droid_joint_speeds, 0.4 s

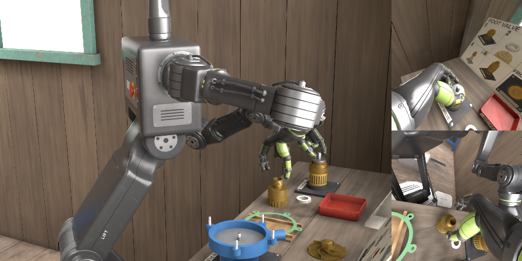R joints 84 64 -102 122 112 -56 -65, 306 -166 104, 1 1 -100, -35 94 1, 69, tips 15 5 125, 24 89 125, 6 89 125, -10 40 66, -21 39 59. L joints 27 6 -54 110 -9 -76 100, 476 -96 118, 30 -65 -70, -91 -41 -1, 17, tips 15 -24 125, 15 -69 126, 6 -44 74, -10 -40 66, -22 -39 60. Torso joints 434. Base. Camera -317 -1534 641, 26 93 -27, 96 -28 -2

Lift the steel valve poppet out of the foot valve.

[0.00, -0.02, 0.00, 0.00, -0.01, 0.01, 0.02, 0.28, 0.000, 0.000, 0.000, 0.000, 0.000, 0.000, 0.000, 0.000, 0.000, 0.000, 0.000, 0.000, 0.000, 0.000, 0.000, 0.00, 0.00, 0.00, 0.00, 0.00, 0.00, 0.00, 0.82, 0.000, 0.000, 0.000, 0.000, 0.000, 0.000, 0.000, 0.000, 0.000, 0.000, 0.000, 0.000, 0.000, 0.000, 0.000, 0.000, 0.000, 0.000, 0.000]
